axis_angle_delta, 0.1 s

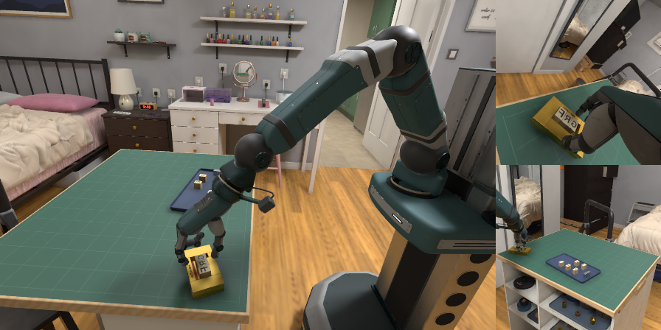R 657 249 38, 1 2 -100, 94 34 1, 28, tips 15 17 124, 15 77 125, 6 44 74. Camera 593 644 428, -5 -91 -42, -100 4 4

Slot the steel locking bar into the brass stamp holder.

position: 0.0 -0.4 1.9; rotation: 0.01 -0.14 -0.99 0.3; gripper: 2.8; thumb: 0.0 0.0 0.0; index: 0.0 0.0 0.0; middle: 0.0 0.0 -0.1
